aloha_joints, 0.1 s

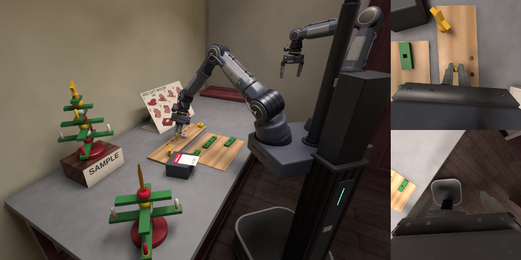R joints -10 11 9 98 -21 78 24, 407 -180 376, 0 0 -100, 0 -100 0, 110. L joints 13 51 -33 84 -25 44 -65, 409 534 82, -26 33 -91, 79 61 0, 11. Torso joints 577. Base. Camera -653 719 656, 86 -24 -45, -28 -96 -1
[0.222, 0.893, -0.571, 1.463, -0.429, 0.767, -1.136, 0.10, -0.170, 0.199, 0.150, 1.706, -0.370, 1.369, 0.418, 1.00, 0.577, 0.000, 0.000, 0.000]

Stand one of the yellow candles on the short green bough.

[0.098, 0.873, -0.605, 1.634, -0.453, 0.700, -1.011, 0.00, -0.170, 0.198, 0.150, 1.705, -0.369, 1.369, 0.418, 1.00, 0.577, 0.000, 0.000, 0.000]
